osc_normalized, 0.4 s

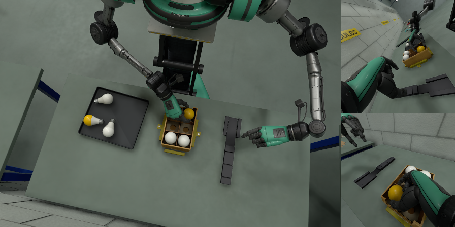R 341 94 944, -15 59 -80, 96 28 2, 33, tips 15 14 124, 15 79 125, 6 43 74, -10 40 66, -22 39 59. L 413 363 1033, 11 -36 -93, -23 90 -38, 43, tips 15 -7 124, 15 -86 126, 7 -44 74, -10 -40 66, -21 -39 59. Base. Camera 651 85 1941, -28 -6 -96, -20 98 -1

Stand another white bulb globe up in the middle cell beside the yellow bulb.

[0.001, -0.003, 0.092, 0.000, 0.000, 0.000, 0.30, 0.001, -0.010, 0.000, 0.000, 0.014, 0.000, 0.000, 0.000, 0.000, 0.000, 0.000, 0.000, 0.000, 0.000, 0.000, 0.000, 0.000, 0.000, 0.000, 0.000, 0.000, 0.11, 0.000, 0.000, 0.000, 0.000, 0.000, 0.000, 0.000, 0.000, 0.000, 0.000, 0.000, 0.000, 0.000, 0.000, 0.000, 0.000, 0.000, 0.000]
